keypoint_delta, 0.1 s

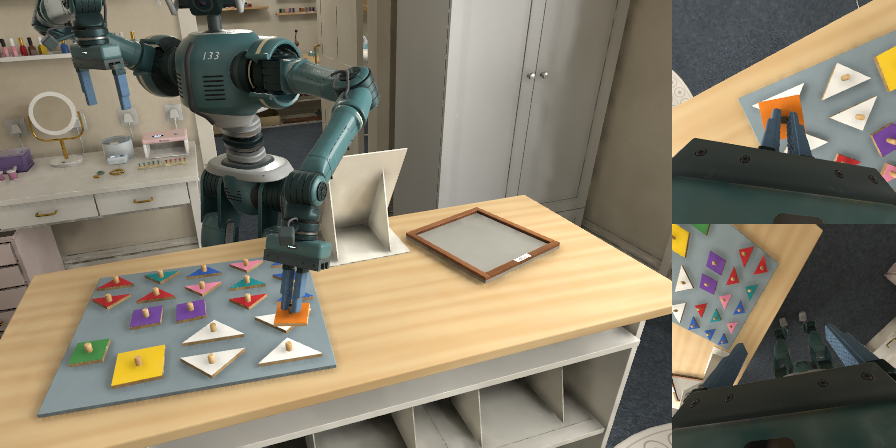R -518 208 1068, 0 100 0, -86 0 51, 110. L -99 506 697, -16 92 -36, -91 0 42, 10. Base. Camera 613, -2 45 89, 100 4 0

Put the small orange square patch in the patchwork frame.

R500500500 L558495503509500496490499505 B500500500
